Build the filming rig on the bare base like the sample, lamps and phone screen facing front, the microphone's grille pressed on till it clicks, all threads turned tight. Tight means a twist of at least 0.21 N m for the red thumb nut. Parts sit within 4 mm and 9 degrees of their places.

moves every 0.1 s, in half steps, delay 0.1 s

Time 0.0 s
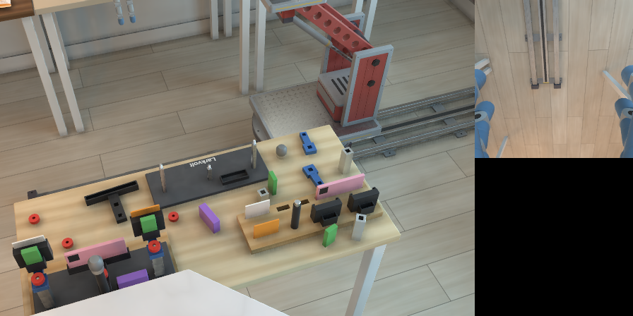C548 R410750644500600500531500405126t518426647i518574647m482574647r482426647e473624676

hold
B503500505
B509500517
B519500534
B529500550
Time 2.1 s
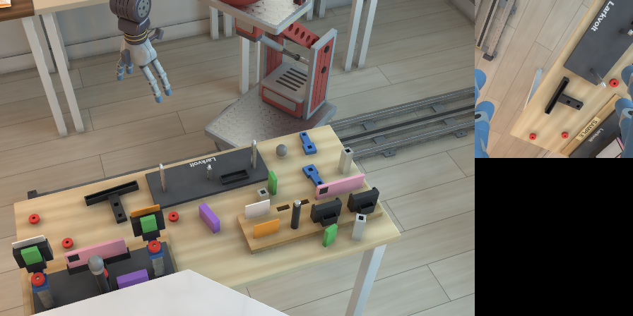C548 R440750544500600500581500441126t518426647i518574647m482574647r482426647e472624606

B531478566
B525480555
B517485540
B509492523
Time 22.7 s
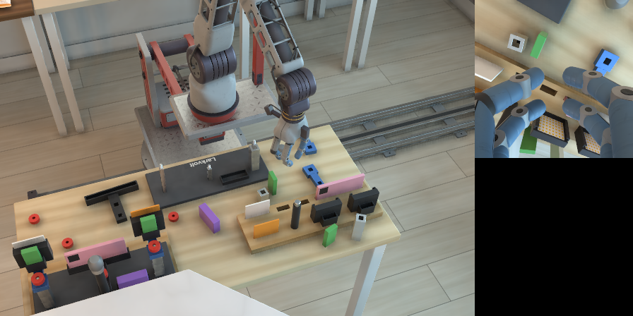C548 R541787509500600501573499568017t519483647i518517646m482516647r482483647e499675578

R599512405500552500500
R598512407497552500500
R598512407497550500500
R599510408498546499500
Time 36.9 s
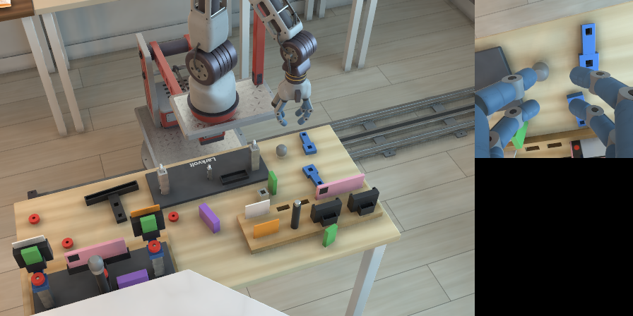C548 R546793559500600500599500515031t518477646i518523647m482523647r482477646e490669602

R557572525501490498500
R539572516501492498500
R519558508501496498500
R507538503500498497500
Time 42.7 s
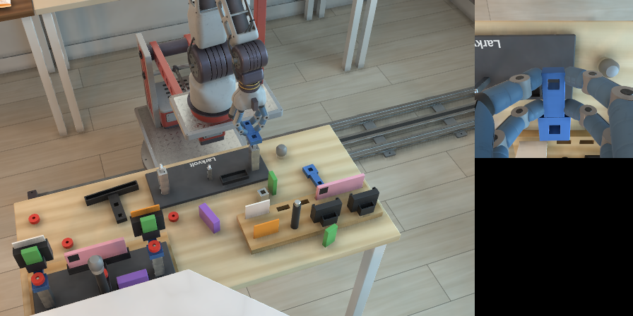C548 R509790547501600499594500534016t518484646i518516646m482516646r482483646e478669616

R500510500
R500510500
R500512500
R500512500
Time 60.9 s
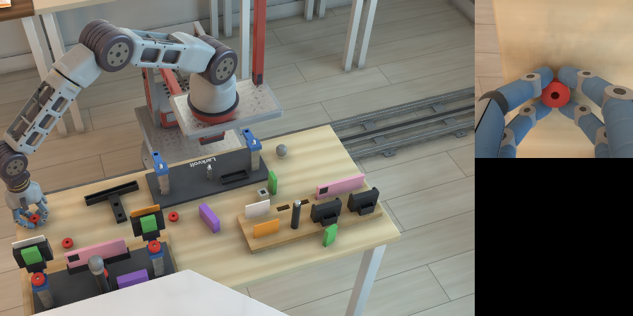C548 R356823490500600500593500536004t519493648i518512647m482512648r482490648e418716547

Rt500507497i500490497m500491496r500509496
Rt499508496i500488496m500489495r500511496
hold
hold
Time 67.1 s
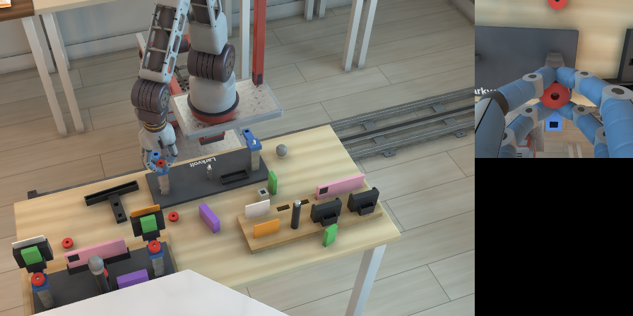C548 R447792513501600500402501482000t519495647i518509646m482509646r482493646e473672584

R501500498500620500500
R500500497500620500500
R498498499500622500500
R498498499500622500500
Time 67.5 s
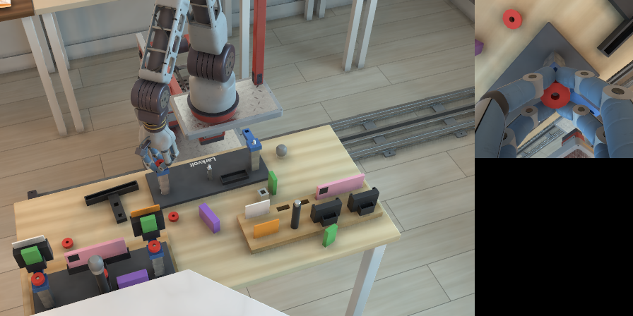C548 R447792513501600500420500561000t519495647i518509646m482509646r482493646e473672584

R500498500500622500500
R500498500500622500500
R500498500500614500500
R500498500500574500500
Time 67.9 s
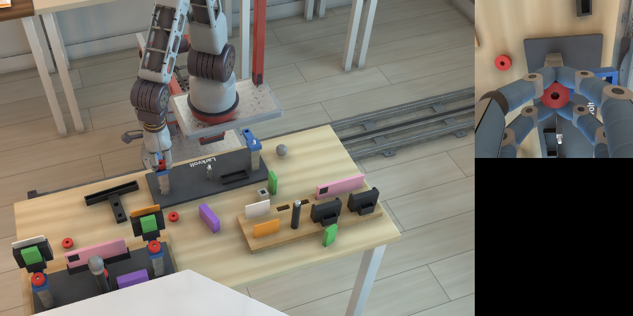C548 R447792513501600500482500598000t519495647i518509646m482509646r482493646e473672584

R500498500500532500500
hold
hold
R500496500500496500500m500488495
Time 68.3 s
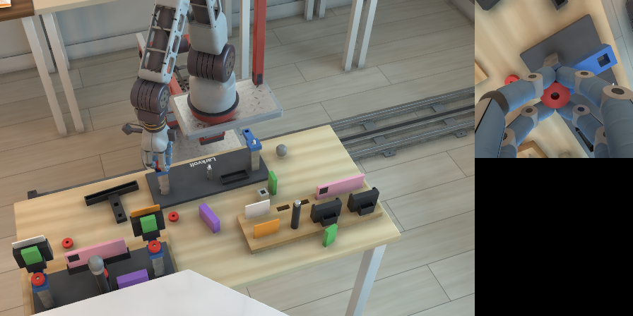C548 R447792513500600500516500599000t519495647i518509646m482509646r482493646e473672584

R500494500500494500500t499504498i500493497m500493497r500506497
R501494498500492500500t499495499i500501499m500501499r500497499
R501496498500492500500t499489500i500507500m500507500r500491500
R500496500500492500500t499489500i500507500m500508500r500491500
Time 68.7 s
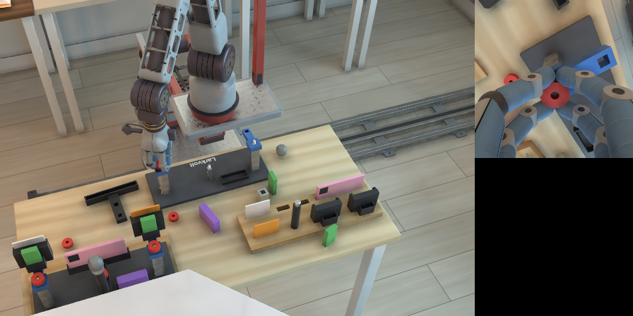C548 R447792513500600500511500599004t519492646i518512647m482510647r482491646e473672584

R500498500500486500500t500491500i500506500m500507500r500492501
R500500500500446500500t500497500i500503500r500497501
R500500500500402500500i500501500m500501500
R502500501500378500500t500501500i500499500
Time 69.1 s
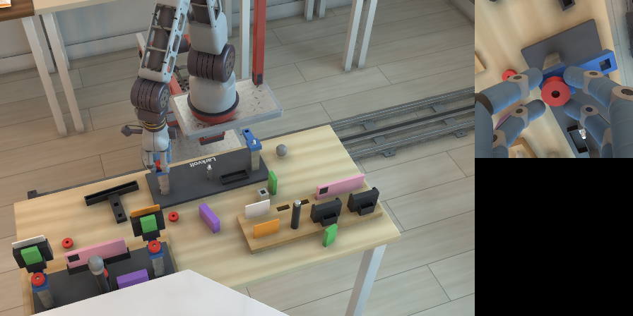C548 R447792513500600500486500599020t518482646i518518647m482518646r482483647e473672584

R502500501500372500500m500499500
R502500501500372500500
R500500500500372500500
R500500500500372500500
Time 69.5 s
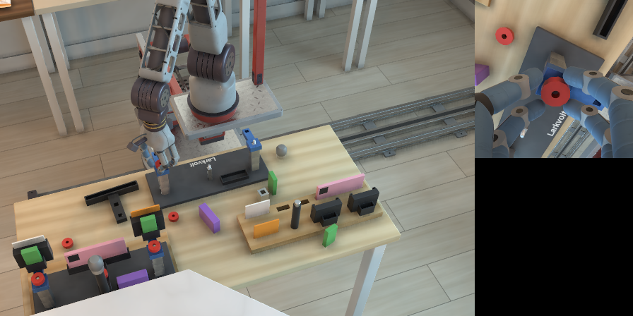C548 R447791513500600500415501553018t518483646i518517647m482517646r482483647e473672584

R500500500500370500500
R502500501500370500500
R502502501500372500500
R500500500500372500500
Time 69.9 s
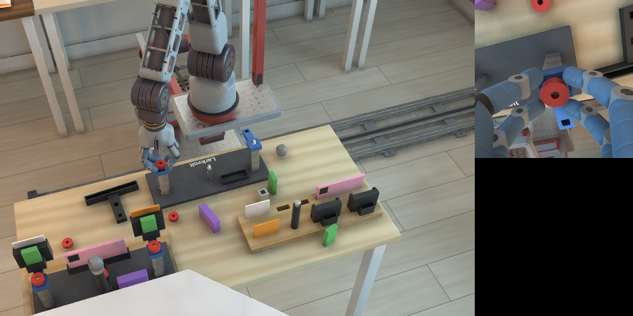C548 R447791513500600500406500466018t518483646i518517647m482517646r482483647e473672585

R499500502500372500500
R499500502500372500500
R499500502500372500500
R500500500500370500500
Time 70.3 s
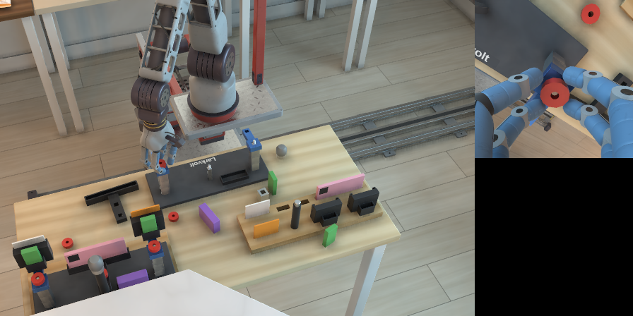C548 R447792513501600500466500406018t518483646i518517647m482517646r482483647e473672585

R500500500500370500500
R500500500500372500500
R498500499500372500500
R498500499500372500500
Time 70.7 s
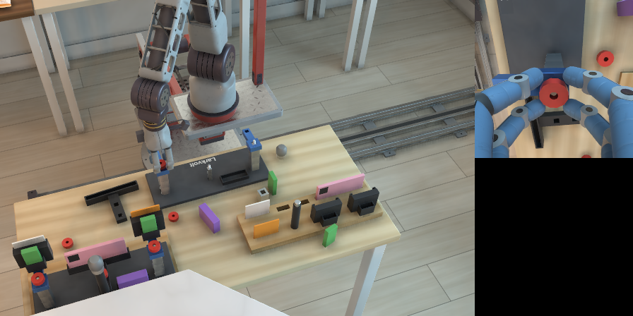C548 R447792513501600500552499415018t518483646i518517647m482517646r482483647e473672585

R498500499500370500500
R500500500500370500500
R500500500500372500500
R500500500500372500500
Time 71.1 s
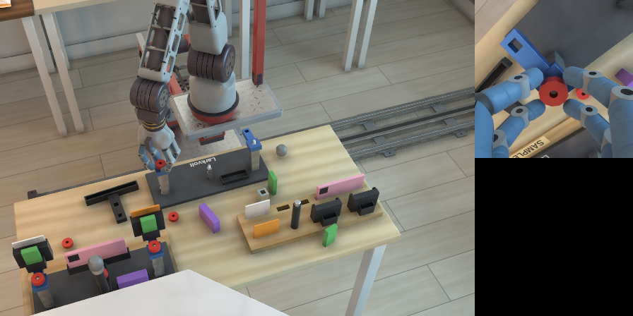C548 R447792513501600500599499487018t518483646i518517647m482517646r482483647e473672584

R498500499499372502500
R498500499499372502500
R500500500500380500500
R501500498500420500500
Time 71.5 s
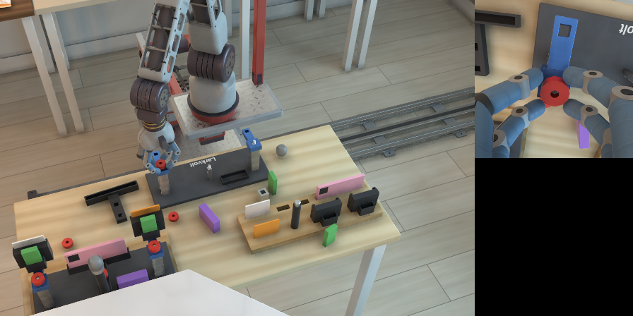C548 R447792513500600500580500560018t518483646i518517647m482517646r482483647e473672584

R501500498500466500500
hold
hold
R499500502500504500500t500501500i500498500m500499500r500503499
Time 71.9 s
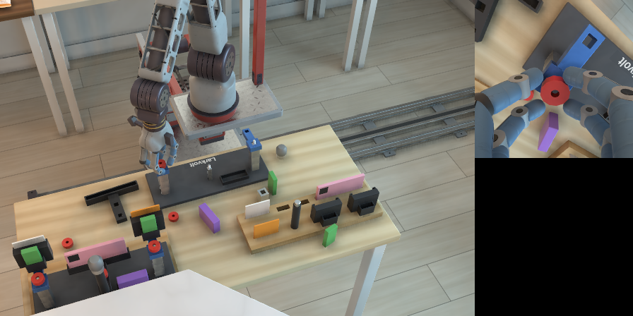C548 R447792513501600500554500584018t518483646i518517647m482517646r482483647e473672584

R499502502500506500500t500504500i500495500m500496500r500506499
R499500502500508500500t500504500m500496500r500506500
R500500500500508500500t500504500i500495500m500495500
R500500500500508500500t500504500i500495500m500495500r500504500
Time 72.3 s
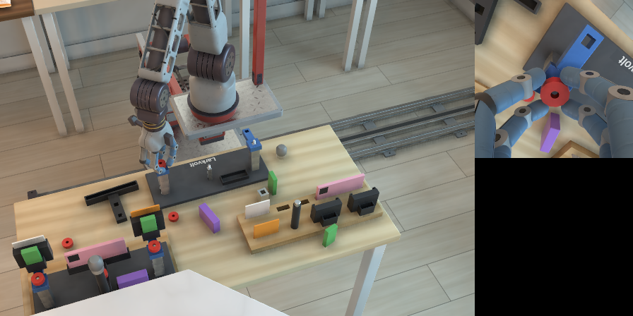C548 R447792513501600500557500582011t518486646i518513647m482514647r482488647e473672584

R500500500500514500500t500504500i500495500m500499500r500505500
R500500500500554500500t500504500i500500499m500501500r500503500
R500500500500596500500t500505500i500501499r500500499
R500502500500622500500t500503500
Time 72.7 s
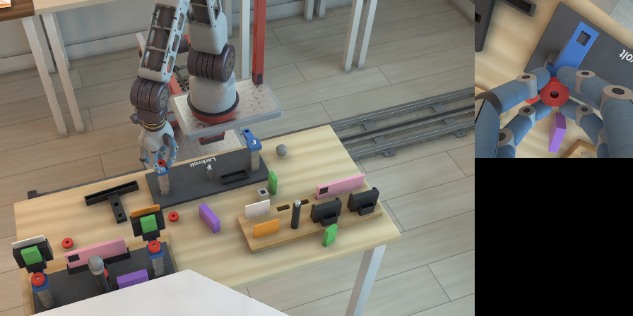C548 R447792513501600500569500572005t518490647i518511647m482513647r482491647e473672584

R502500501500628500500t500503499i500492498m500493498r500507498
R502500501500630500500t500507496i500486495m500487495r500513495
R502500501500628500500t500510494i500483493m500484493r500517493
R502500501500628500500t500510495i500486494m500487494
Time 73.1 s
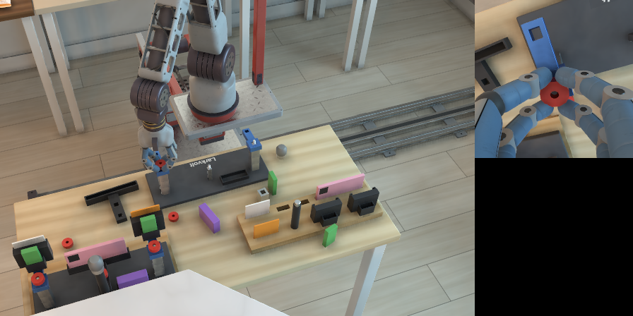C548 R447792513500600500599500483000t519492646i518508646m482510646r482493646e473672584

R502500501500630500500i500486494m500486494
R502500501500630500500
R502500501500628500500
R502500501500628500500
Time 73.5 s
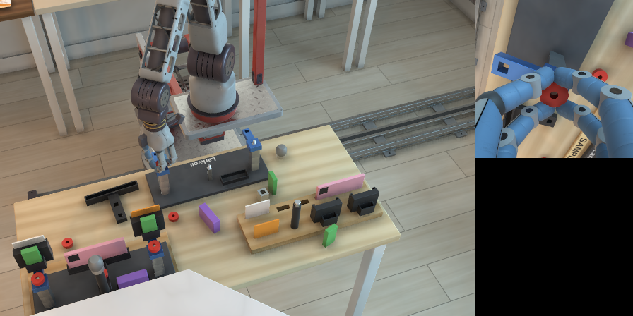C548 R447792513500600500549500413000t519494645i518507646m482509646r482493646e473672584

R502500501500630500500
R502500501500630500500
R502500501498628499500
R502500501498628499500
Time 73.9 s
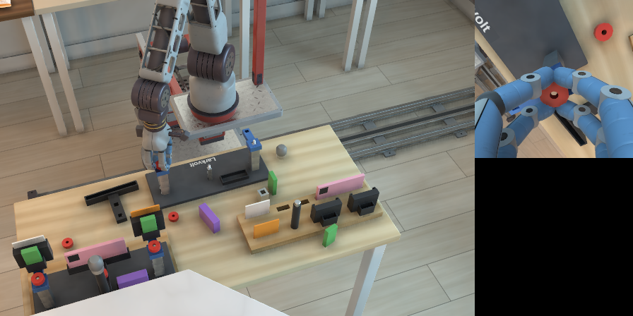C548 R447792513500600500463500407000t519494645i518507646m482509646r482494646e473672584

R503500500500630500500
R503500500500630500500
R501500498500628500500
R501500498500628500500
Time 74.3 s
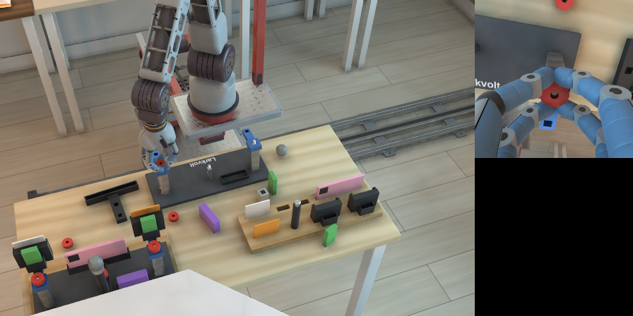C548 R447792513500600500404500470000t519494645i518507646m482510646r482494646e473672584

R501500498500630500500
R501500498498630499500
R501500498498628499500
R501500498500628500500
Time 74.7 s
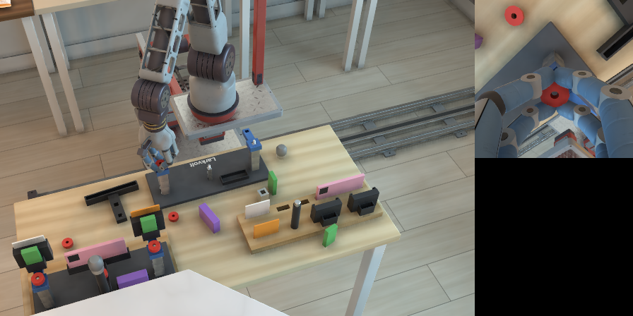C548 R447792513501600500417501556000t519494645i518507646m482510646r482494646e473672584

R501500498500630500500
R500500500500630500500
R500500500500620500500
R500500500500580500500
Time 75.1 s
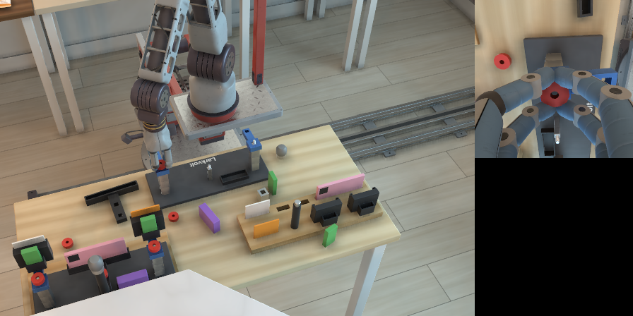C548 R447792513501600500491500600000t519494645i518507646m482509646r482494646e473672584

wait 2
Rt499504498i500490496m500491496r500510496
hold
Rt499503499i500492497m500492497r500508497
R501500498500496500500t499498500i500499499m500498499r500501499
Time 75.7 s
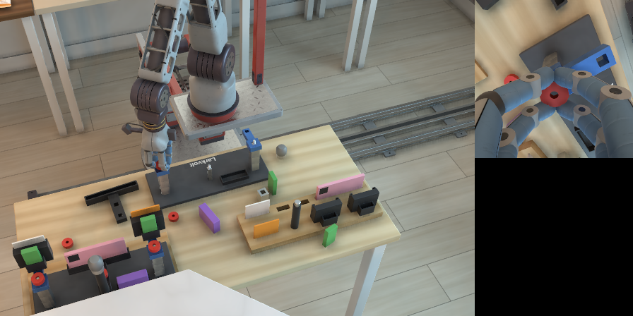C548 R447792513501600500515500599000t519494645i518507646m482509646r482494646e473672584

R500500497500494500500t499492501i500507500m500505500r500492500
R500500497500492500500t499490501i500510500m500507500r500490500
R501500498500492500500t499490501i500510500m500507500r500490500
R502500501500492500500t500496501i500508501m500506501
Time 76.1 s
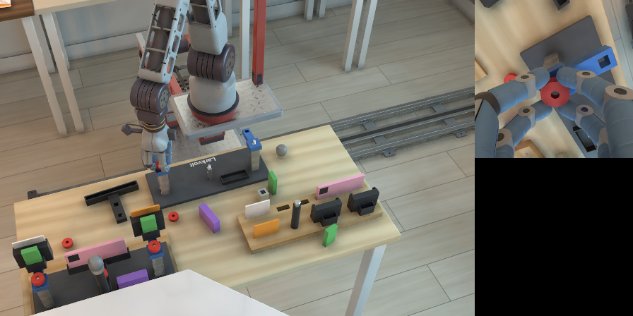C548 R447792513501600500511500599013t518485646i518514646m482515646r482486646e473672584

R500500500500468500500t500499500i500503501m500502501r500498500
R500500500500424500500i500500501
R500500500500388500500i500498500m500499500
R502500501500374500500
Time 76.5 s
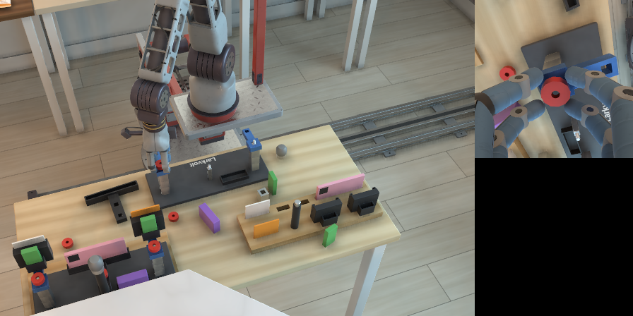C548 R447792513501600500476500597020t518483647i518519647m482518647r482483646e473672584

R500500500500372500500
R500500500500370500500
R500500500500370500500
R502500501500372500500
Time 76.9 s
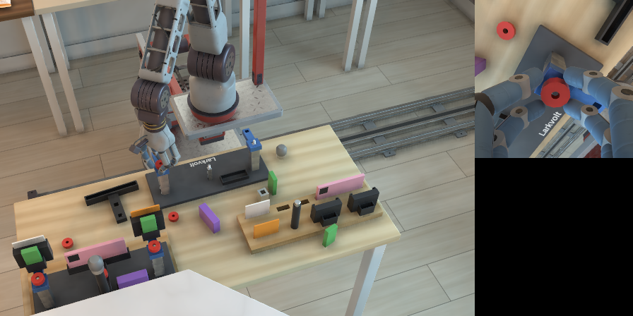C548 R447792513500600500409500542019t518483647i518517647m482518647r482483646e473672584

R502500501500372500500
R500500500500372500500
R500500500500372500500
R499500502500372500500
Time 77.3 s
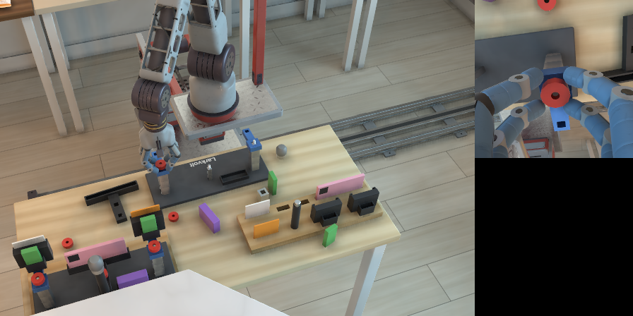C548 R447792513500600500410500457019t518483647i518517647m482518647r482483646e473672584

R499500502500370500500
R499500502500370500500
R500500500500372500500
R500500500502372501500
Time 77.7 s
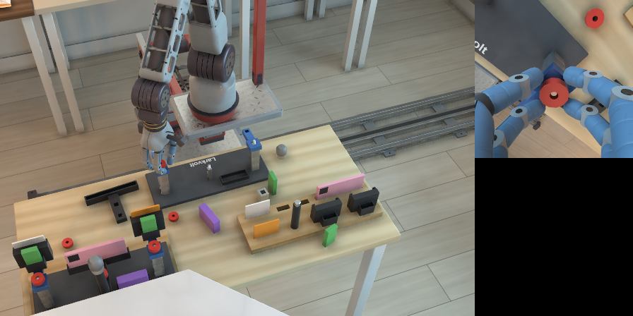C548 R447792513500600500477500403019t518483647i518517647m482518647r482483646e473672585

R500500500502372501500
R500500500503372500500
R497500500501372498500
R498500499500370500500
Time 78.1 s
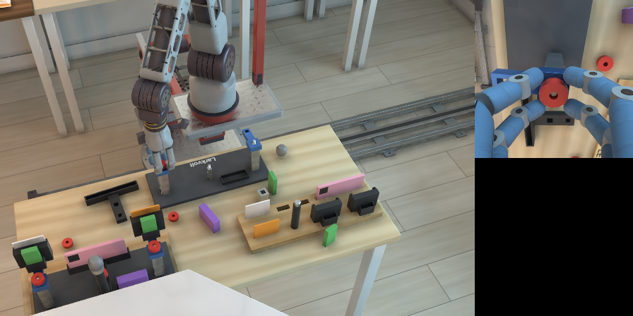C548 R447792513500600500561500421018t518483647i518517647m482518647r482483646e473672584

R500500500500370500500
R500500500500372500500
R498500499500372500500
R498500499500372500500
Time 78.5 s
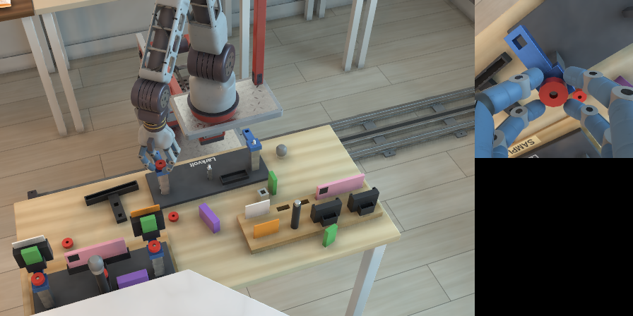C548 R447792513500600500600500498018t518483647i518517647m482518647r482483646e473672584

R501500498502372501500
R501500498502372501500
R501500498500398500500
R500500500500444500500
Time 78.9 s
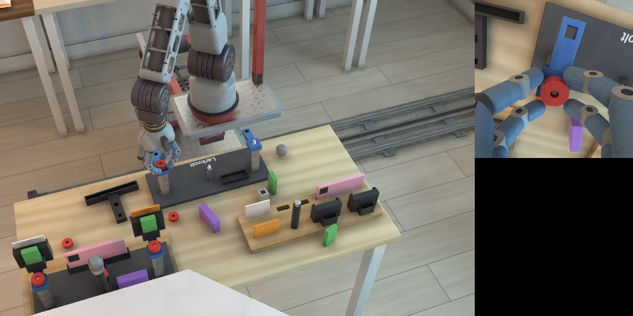C548 R447792513500600500565500576018t518483647i518517647m482518647r482483646e473672584

hold
hold
hold
R500500500500504500500t500503500i500496500m500496500r500503500
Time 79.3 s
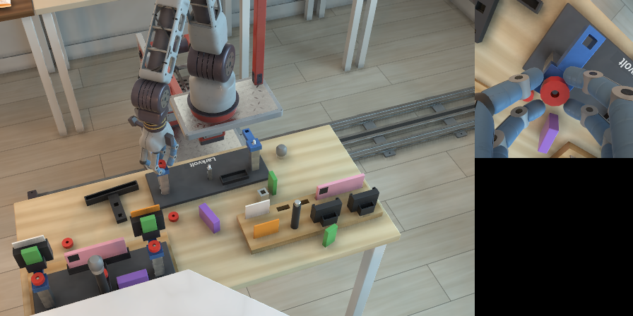C548 R447792513500600500554500584018t518483647i518517647m482518647r482483646e473672584

R499500502501506498500t500505500i500495500m500495500r500504500
R499500502501508498500t500505500i500495500m500495500r500504500
R500500500500508500500t500505500i500495500m500495500r500504500
R501500498500508500500t500505500i500495500m500494500r500504500
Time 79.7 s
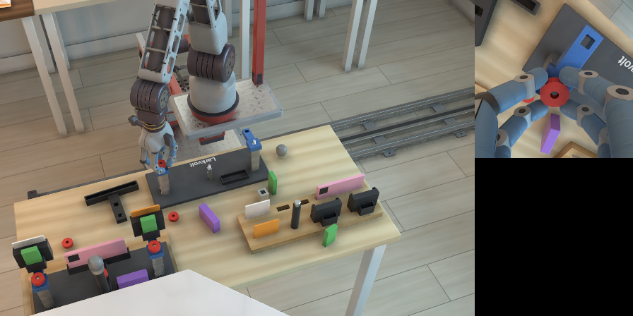C548 R447792513500600500558499582008t518488647i518512647m482513647r482487646e473672584

R500500500500514500500t500505500i500494500m500494500r500504500
R498500499500554500500t500500499i500494499m500499499r500504500
R500500500499596502500t500499499i500493499m500500499r500505500
R500502500499622502500r500505500
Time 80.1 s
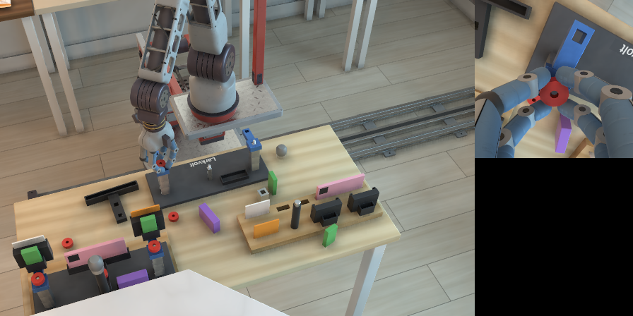C548 R447792513500600500582499557005t518489647i518509648m482512647r482491647e473672584

R500502500500628500500r500505500
R500502500498630499500t500505498i500493496m500492497r500506497
R500502500500628500500t500509497i500488494m500487495r500511494
R500502500500628500500t500511496i500483492m500483493r500515492
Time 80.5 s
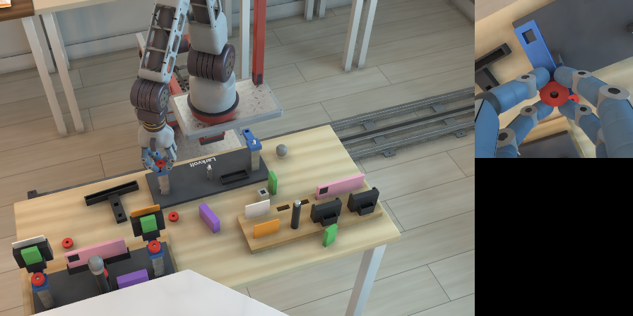C548 R447792513500600500596500472001t519490646i518508647m482510647r482492647e473672584

R500500500500628500500i500484492m500484493
R502500501500630500500i500484492
R502500501500628500500
R502500501500628500500t499507497
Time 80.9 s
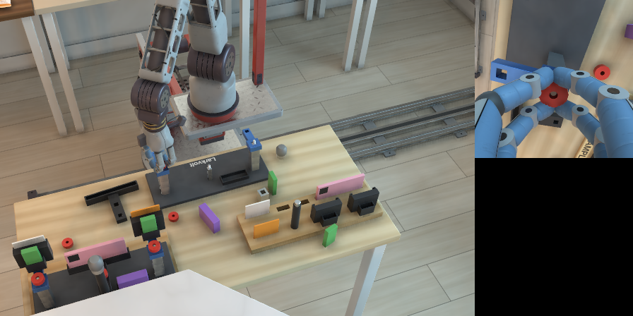C548 R447792513500600500549500413000t519494645i518506646m482508646r482493646e473672584

R502500501500628500500
R502500501500630500500
R502500501500630500500
R502500501500628500500
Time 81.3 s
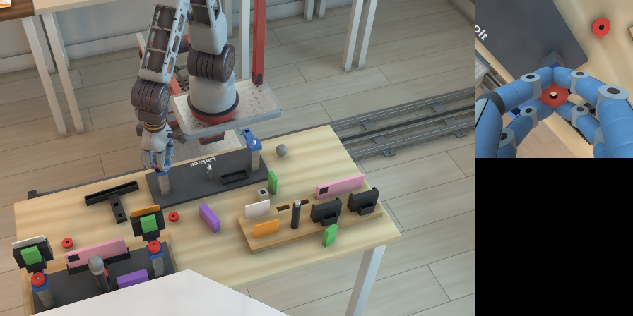C548 R447792513500600500453500412000t519494645i518506646m482508646r482493646e473672584

R503500500500628500500
R503500500500628500500
R503500500500630500500
R501500498498630499500
